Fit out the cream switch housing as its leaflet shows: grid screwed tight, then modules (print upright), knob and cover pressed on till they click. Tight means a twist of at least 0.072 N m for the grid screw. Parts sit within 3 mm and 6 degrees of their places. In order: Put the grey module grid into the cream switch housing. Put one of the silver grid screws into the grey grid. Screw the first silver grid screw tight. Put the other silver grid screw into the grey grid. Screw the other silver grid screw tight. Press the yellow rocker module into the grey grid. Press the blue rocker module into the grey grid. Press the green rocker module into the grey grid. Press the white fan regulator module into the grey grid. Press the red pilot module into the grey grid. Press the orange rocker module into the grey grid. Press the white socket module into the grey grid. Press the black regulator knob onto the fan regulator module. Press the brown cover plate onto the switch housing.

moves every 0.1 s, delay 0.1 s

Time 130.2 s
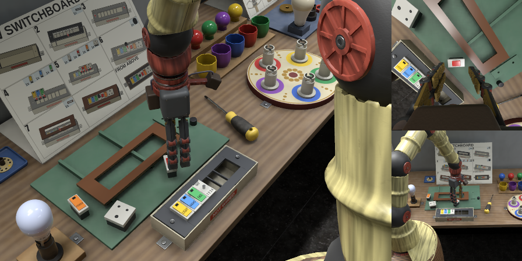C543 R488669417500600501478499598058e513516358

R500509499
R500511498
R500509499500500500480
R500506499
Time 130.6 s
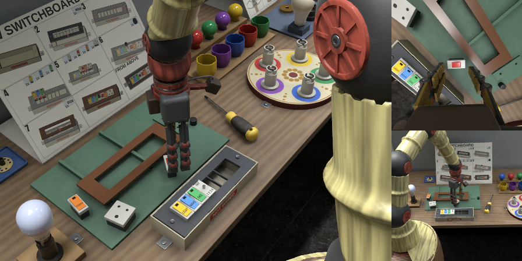C543 R488673417500600501478499597058e512518360

R501503499
hold
hold
hold
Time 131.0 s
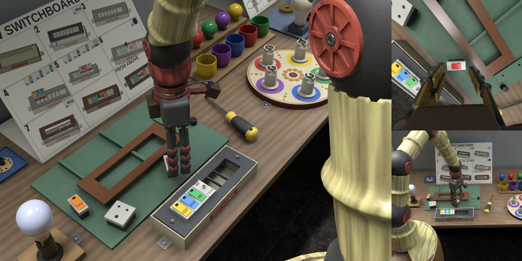C543 R488675417500600500478500597054e512519361

hold
hold
hold
R500486499
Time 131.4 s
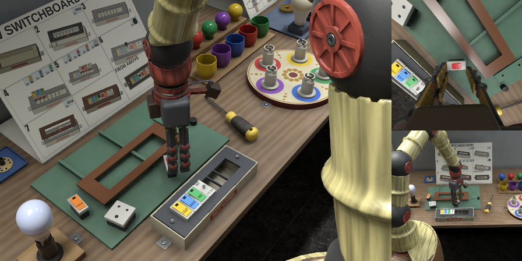C543 R488675417500600500478500598044e512519361

R501474498500499500490
R505466495500495500500
R511469491500491500500
R515479489500486500500
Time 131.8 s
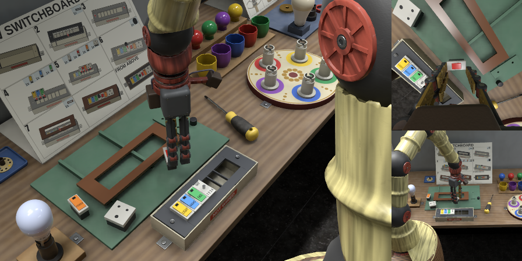C543 R489667416500600501475499597044e514514357

R519491486500483500500
R521499485500481500500
R520499485500481500500
R521499484499481499500
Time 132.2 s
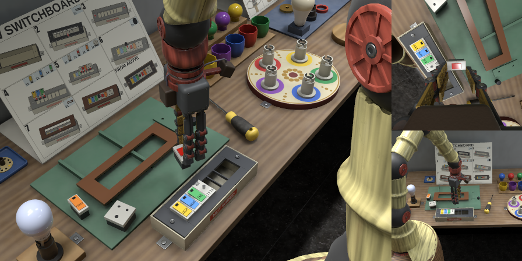C543 R496662411499600501454499589043e519509351

R521498484500481499500
R520498486500482500500
R518499486500484500500
R513503489500488500500
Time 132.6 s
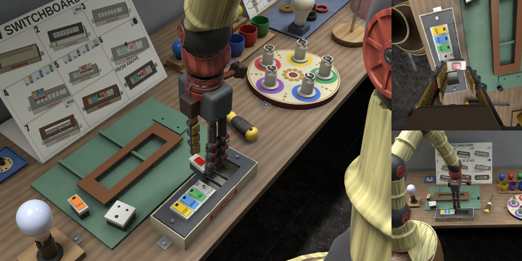C543 R504662405499600501432499573043e523506348

R508506493500493499500
hold
R501501499500499500500
hold
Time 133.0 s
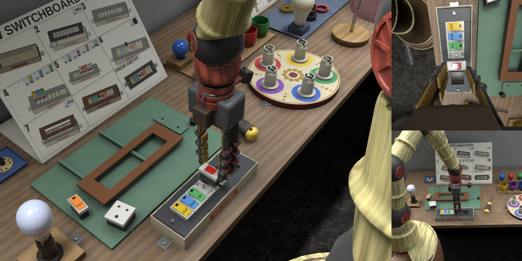C543 R508664402500600500423500564043e525506348

hold
hold
hold
R500504499
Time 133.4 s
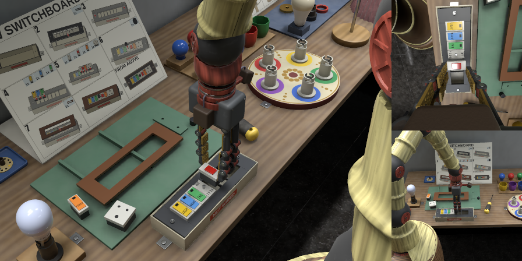C543 R508664402499600500423499564043e525506348

R500510500
R501513499
R501512499
R500512499
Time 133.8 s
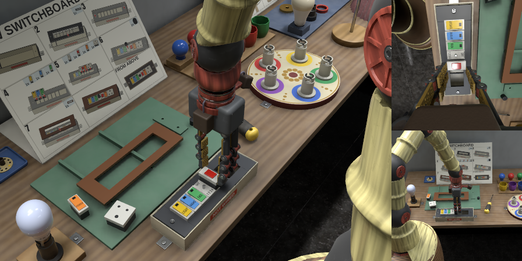C543 R508668402500600500423500564043e524509351

R500513499
R500513499
R500515499
R500514499
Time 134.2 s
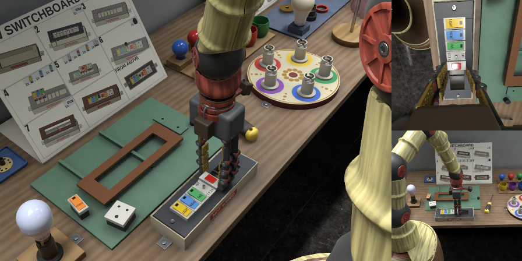C543 R508672402499600500423499564043e523511353

R500509499
R500504499
R500498499
R500497499
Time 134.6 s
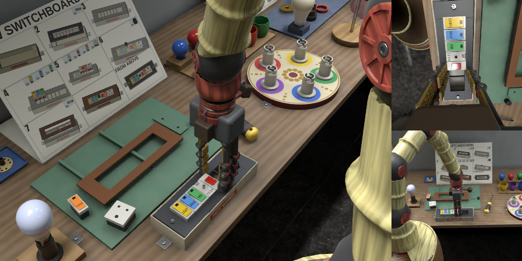C543 R508673402499600500423499564043e523512354

hold
hold
R500497499500500499514
hold
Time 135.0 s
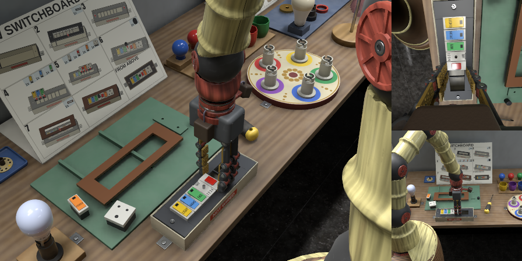C543 R508673402499600500423499564043e523512353

hold
hold
hold
hold
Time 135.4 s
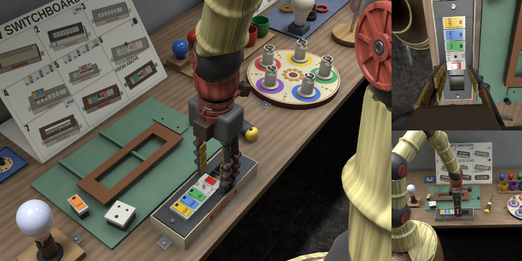C543 R508672402500600500423500564056e523511353

hold
hold
R498489498
R493479497
R480479496501501500500
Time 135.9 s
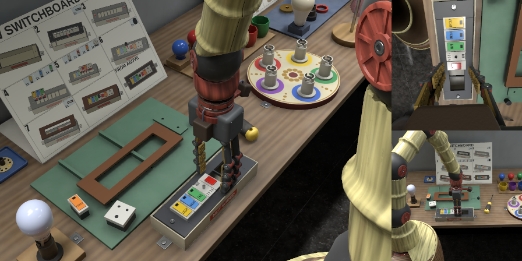C543 R508671402500600500423500564058e523511353

R467487493501502500500
R455495491500503500500
R448497490500504501500
R445499489500504501500
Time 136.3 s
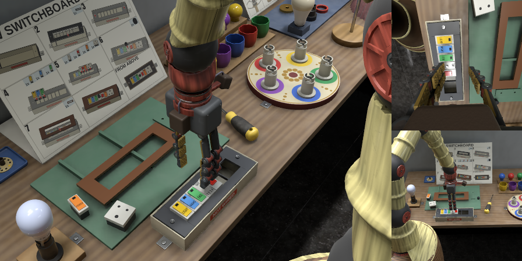C543 R495665400500600501425500566058e518508348

R445499488500503501500
R446498489500503501500
R446499489500504501500
R446498490500504501500
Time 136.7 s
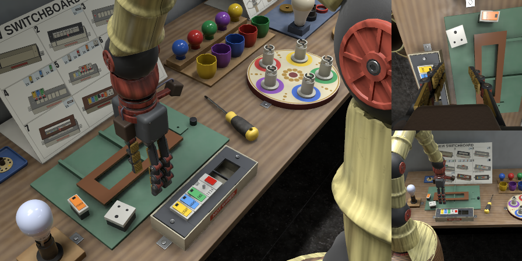C543 R472665396501600501428500570058e506510346

R446499490500503501500
R450499491500503501500
R458501491499503501500
R473506494
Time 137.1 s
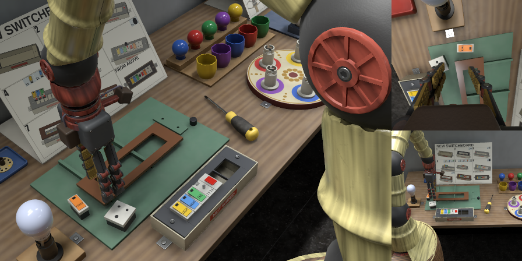C543 R450665392501600501432500573058e494514344

R486511497500501502500
R496509499
R500503500500500501500
hold
